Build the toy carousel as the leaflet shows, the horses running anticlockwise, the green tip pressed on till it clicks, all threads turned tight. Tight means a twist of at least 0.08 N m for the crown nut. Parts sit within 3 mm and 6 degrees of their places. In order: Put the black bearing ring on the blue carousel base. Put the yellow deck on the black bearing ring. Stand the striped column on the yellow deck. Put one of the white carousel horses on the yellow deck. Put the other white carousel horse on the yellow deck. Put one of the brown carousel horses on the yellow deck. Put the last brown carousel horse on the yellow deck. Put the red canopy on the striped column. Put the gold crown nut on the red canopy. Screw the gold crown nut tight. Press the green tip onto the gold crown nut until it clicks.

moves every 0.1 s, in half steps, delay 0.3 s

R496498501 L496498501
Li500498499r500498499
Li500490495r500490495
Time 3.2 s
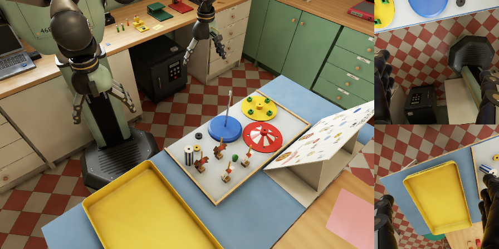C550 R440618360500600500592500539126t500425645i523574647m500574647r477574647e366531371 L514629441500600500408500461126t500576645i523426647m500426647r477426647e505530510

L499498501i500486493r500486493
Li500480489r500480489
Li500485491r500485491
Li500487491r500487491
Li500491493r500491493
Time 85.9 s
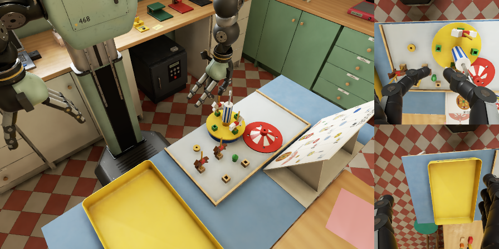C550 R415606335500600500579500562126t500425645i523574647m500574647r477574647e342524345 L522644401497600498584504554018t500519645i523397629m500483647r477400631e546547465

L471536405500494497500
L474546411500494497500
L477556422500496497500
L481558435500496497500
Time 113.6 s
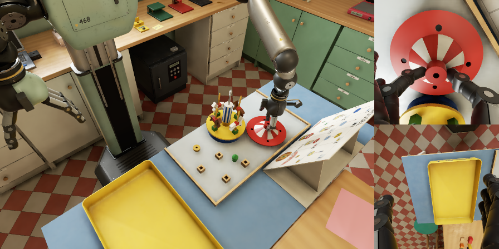C550 R415606335500600500579500562126t500425645i523574647m500574647r477574647e342524345 L582688406500600500487500401027t500523645i523416642m500478646r477416642e547575460

L517462509
L527438513e506484511
L530418516e508476517
L527404521
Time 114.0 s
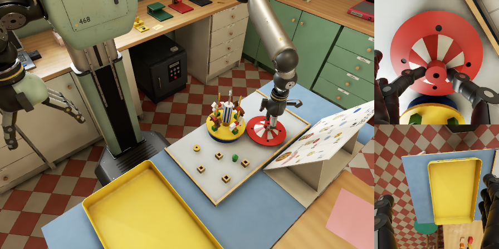C550 R415606335500600500579500562126t500425645i523574647m500574647r477574647e342524345 L583686407500600500487500401027t500523645i523418643m500478646r477417643e548573461

L517396520
L501394518
L487394515
L467400512e498442530
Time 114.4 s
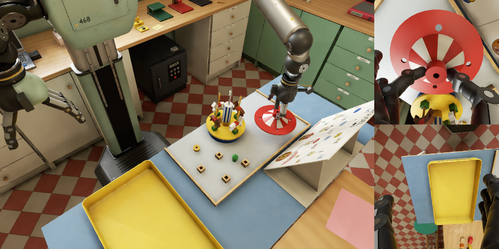C550 R415606335500600500579500562126t500425645i523574647m500574647r477574647e342524345 L589668410500600499487499401027t500523645i523418643m500478646r477417643e549564467

L446410511501498501500e497446531
L428422506501494501500e495456532
L415434502501488501500e494460528
L405448501501478501500e491458520
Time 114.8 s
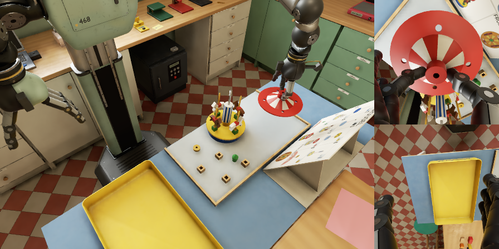C550 R415606335500600500579500562126t500425645i523574647m500574647r477574647e342524345 L585646413501600499487499401027t500523645i523418643m500478646r477417643e550551477

L398460496501466501500e491464511
L393476493501456501500e490468501
L394484492501452501500e493478496
L400494492501450501500e494484489
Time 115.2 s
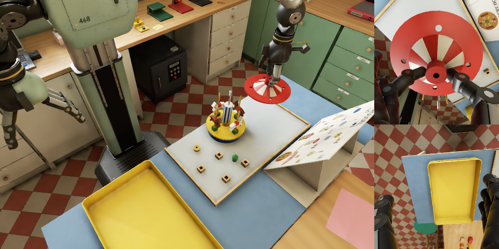C550 R415606335500600500579500562126t500425645i523574647m500574647r477574647e342524345 L567633413501600500500500400027t500523645i523418643m500478646r477417643e548543483

L415502494500454500500e493484482
L439506495499462501500e494488483
L463506497500472503500
L483504500501484501500
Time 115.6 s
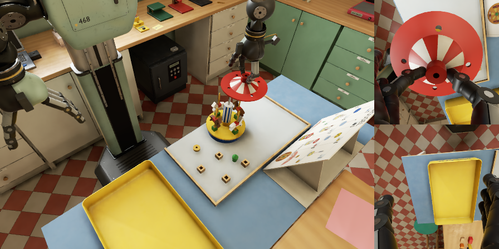C550 R414606335500600500579500562126t500425645i523574647m500574647r477574647e342524345 L545630412501600500535500406027t500523645i523418643m500478646r477417643e547538482

hold
hold
hold
L500504503
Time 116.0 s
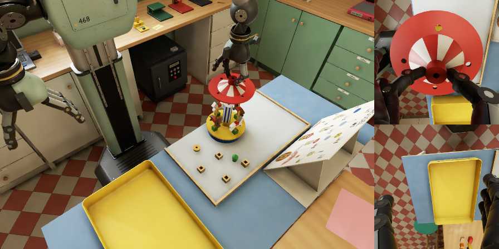C550 R414606335500600500579500562126t500425645i523574647m500574647r477574647e342524345 L538632411501600501551500414027t500523645i523418643m500478646r477417643e546538480

L501510504
L500512503
L499508501
L499506501
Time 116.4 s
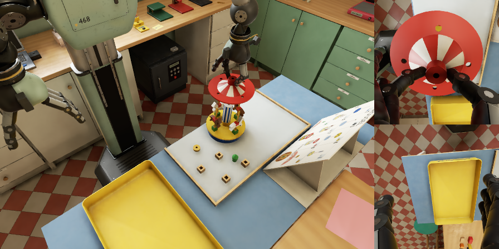C550 R414606335500600500579500562126t500425645i523574647m500574647r477574647e342524345 L538633411501600501551500414027t500523645i523418643m500478646r477417643e547538480

L497504503
L497502503
hold
hold
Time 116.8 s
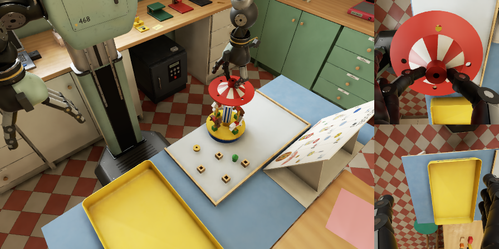C550 R414606335500600500579500562126t500425645i523574647m500574647r477574647e342524345 L538635411501600501551500414027t500523645i523418643m500478646r477417643e547539480

L499512501
L499528501
L500540503
L499544501
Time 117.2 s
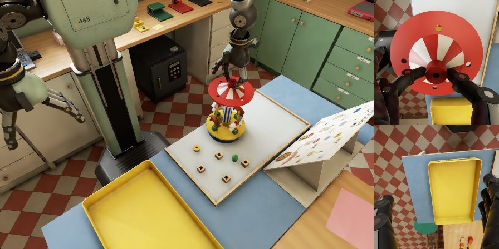C550 R414606335500600500579500562126t500425645i523574647m500574647r477574647e342524345 L538636411501600500551500414027t500523645i523418643m500478646r477417643e547540479

L499540501
L497534503
L497526503
L499520501
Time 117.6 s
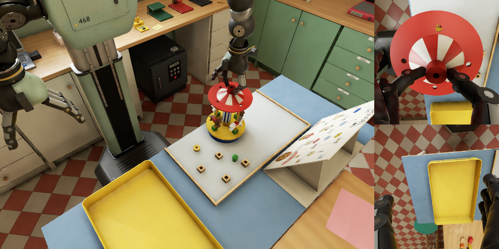C550 R414606335500600500579500562126t500425645i523574647m500574647r477574647e342524345 L538645411501600501551500414027t500523645i523418643m500478646r477417643e548545477

L499516501
L499514501
L499508501
L499502501
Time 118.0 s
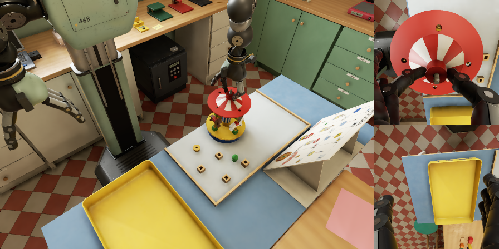C550 R414606335500600500579500562126t500425645i523574647m500574647r477574647e342524345 L538651411501600501551500414027t500523645i523418643m500478646r477417643e549548476

hold
hold
Lt500497499m500504499
Lt500499500m500501500
Lt500501500m500499500
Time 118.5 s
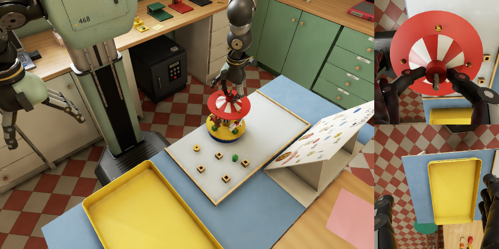C550 R414606335500600500579500562126t500425645i523574647m500574647r477574647e342524345 L538652411501600501551500414030t500524645i523418643m500476647r477417643e549548476

hold
Lt500501500m500499500
Lt500502500m500499500
Lt500506500i500499499m500495500r500499499
Lt500508500i500490494m500493500r500490494
Li500485491m500495500r500487492
Lm500497500r500487491
Li500491494r500491493
Li500493495
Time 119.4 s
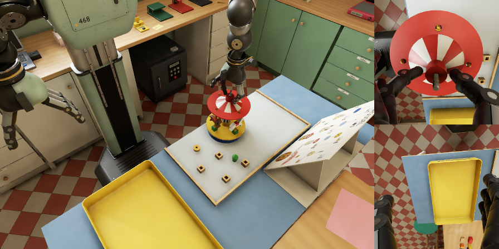C550 R414606335500600500579500562126t500425645i523574647m500574647r477574647e342524345 L538652411501600501551500414042t500531645i523410638m500470647r477409639e549548476

L499490501t500498499i500495496m500503499r500493494
L499476501t500493499i500500499m500510498r500496496e497484503
L497462500t500499500i500498498m500502500r500495495e494476503
L493452496m500498501
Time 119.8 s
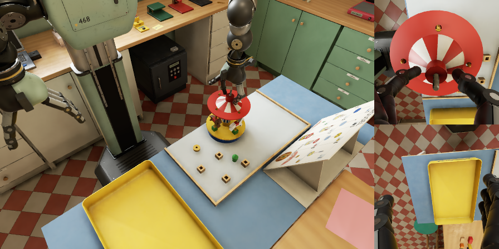C550 R414606335500600500579500562126t500425645i523574647m500574647r477574647e342524345 L538652411501600501551500414044t500532645i523399631m500470646r477402634e549548476

L479458481500488500500m500496501r500496496
L459474459500468500500
L442500444500454500500
L435528440500450500500r500494494
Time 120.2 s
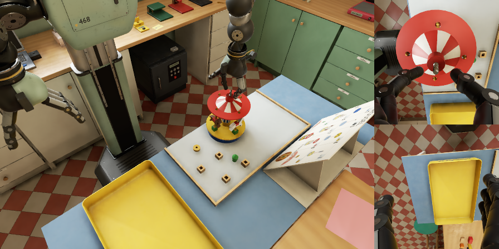C550 R414606336500600500579500562126t500425645i523574647m500574647r477574647e342524345 L536643409501600500554500416040t500530645i523398629m500472647r477402633e548543476

L435548446499452501500e485528422
L438562454499458501500r500496496
L444572463497464500500r500496496
L448580467497468500500
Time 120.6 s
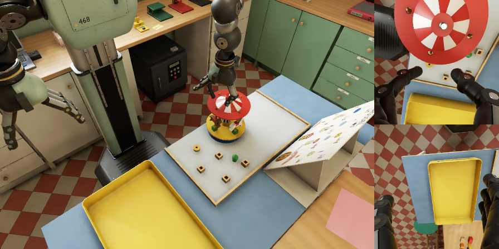C550 R414606335500600500579500562126t500425645i523574647m500574647r477574647e342524345 L523648396500600500580500440041t500531645i523397629m500471647r477401633e545546460

L455584471500472500500r500496496
L459590476500476500500
L466588483497482500500e482558459
L475584488497490500500
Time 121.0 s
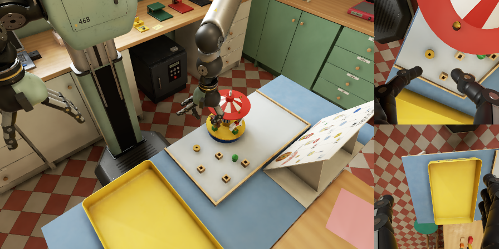C550 R414606335500600500579500562126t500425645i523574647m500574647r477574647e342524345 L512666388500600501593500462041t500531645i523397629m500471647r477402633e541559446

L483570494r500496496
L490552499
L497528500
L500510503
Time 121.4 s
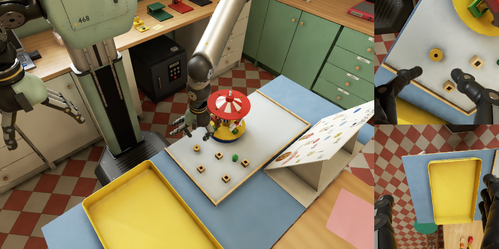C550 R414606335500600500579500562126t500425645i523574647m500574647r477574647e342524345 L506684385500600500596500471041t500531645i523397629m500471647r477402633e536571438

Lr500496496
hold
hold
hold
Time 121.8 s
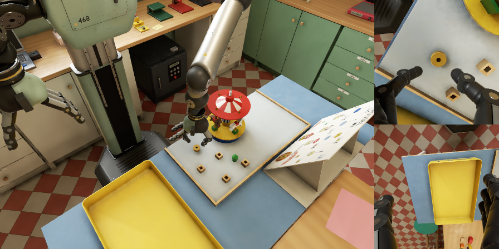C550 R414606335500600500579500562126t500425645i523574647m500574647r477574647e342524345 L505688385500600500596500471041t500531645i523397629m500471647r477402633e536573437

L503512503r500496496
L504526504
L504536504
L504536501
L500530503
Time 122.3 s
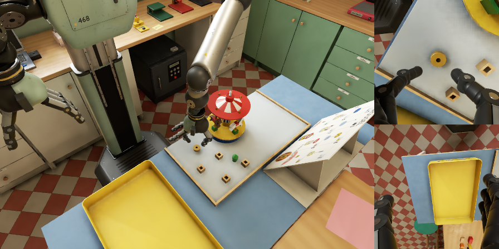C550 R414606335500600500579500562126t500425645i523574647m500574647r477574647e342524345 L506690385500600500596500471041t500531645i523397629m500471647r477403634e535575437

L500520503r500496497
L500510503
hold
Lr500496496
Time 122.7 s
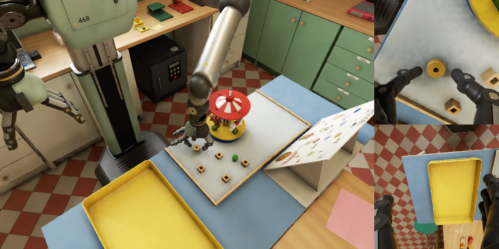C550 R414606335500600500579500562126t500425645i523574647m500574647r477574647e342524345 L506697385500600500596500471041t500531645i523397629m500471647r477403634e534580437

Lt500499500m500502500
Lt500495500m500505500
hold
Lt500495500m500505500
Lt500495500m500505500
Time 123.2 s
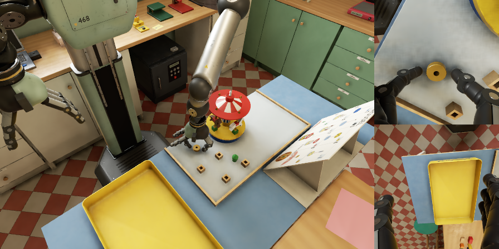C550 R414606335500600500579500562126t500425645i523574647m500574647r477574647e342524345 L507698385500600500596500471039t500530645i523397629m500473647r477401632e534580437

Lt500495500m500505500
Lt500495500m500505500
Lt500499500m500502500
Lt500497499i500503502m500506498r500497498
